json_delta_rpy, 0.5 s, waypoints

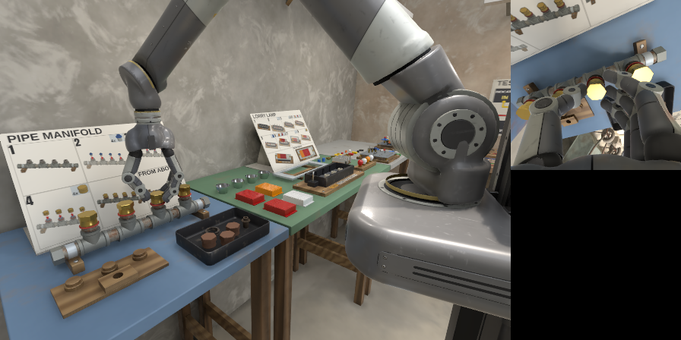R 644 65 962, 0 1 -100, -62 -78 0, 29, tips 0 -27 176, 30 20 177, 0 26 179, -30 21 177. Base. Camera 119 510 1199, 45 -85 -27, -88 -47 -1

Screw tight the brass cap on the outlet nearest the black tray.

{"arm": {"position": {"x": -0.3, "y": 0.1, "z": -0.2}, "rotation": {"roll": -0.4, "pitch": 0.0, "yaw": -16.4}, "grip": 0.23, "thumb": {"thumb_x": 0.0, "thumb_y": -3.5, "thumb_z": 0.1}, "index": {"index_x": 0.0, "index_y": 3.9, "index_z": 0.6}, "middle": {"middle_x": 0.0, "middle_y": 3.6, "middle_z": 0.2}, "ring": {"ring_x": 0.0, "ring_y": 3.9, "ring_z": 0.6}}, "base": {"forward": -0.1, "left": 0.0, "turn_left": 0.0}}
